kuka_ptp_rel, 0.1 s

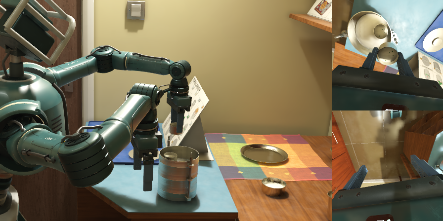R joints 121 68 -101 128 -70 96 -120, 333 -259 275, 1 1 -100, 0 100 1, 110. L joints 105 31 -102 74 104 -90 45, 556 192 233, 0 0 -100, -8 100 0, 47. Torso joints 378. Base. Camera 91 -1306 797, 26 92 -31, 97 -26 5

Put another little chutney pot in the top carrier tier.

R: PTP_REL {A1 0.03, A2 -0.03, A3 0.02, A4 0.06, A5 0.03, A6 0.00, A7 0.09}
L: PTP_REL {A1 -1.23, A2 -2.62, A3 0.01, A4 -2.84, A5 -0.29, A6 0.81, A7 0.32}
L: GRIP(37.0)
